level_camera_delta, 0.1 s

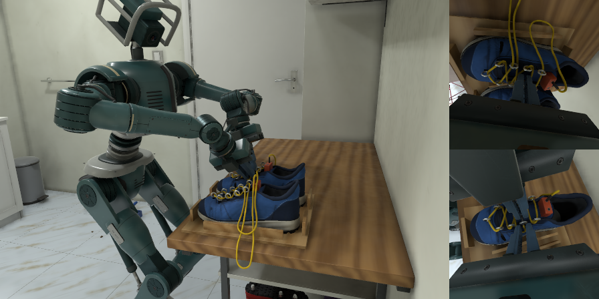R 58 333 935, 51 74 44, 86 -37 -36, 10. L 72 327 970, 25 90 -36, 85 -38 -36, 4. Base. Camera 435, -1 27 96, 100 3 0

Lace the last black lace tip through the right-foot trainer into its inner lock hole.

R499500498507497498500 L501495507516493494496
